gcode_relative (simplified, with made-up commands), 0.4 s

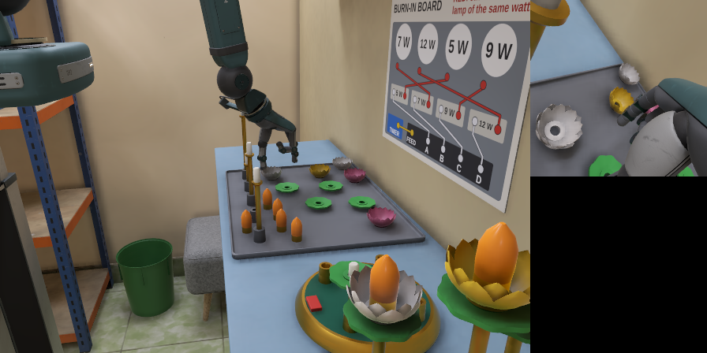R 533 188 872, 0 0 -100, 94 34 0, 49, tips 15 3 124, 15 90 126, 7 44 74. Base. Camera 371 -736 1193, 12 92 -36, 99 -15 -3

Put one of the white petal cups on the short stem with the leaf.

G91 G1 X-9.1 Y44.2 Z-18.1 A-0.1 B-0.1 C5.0 S49.0
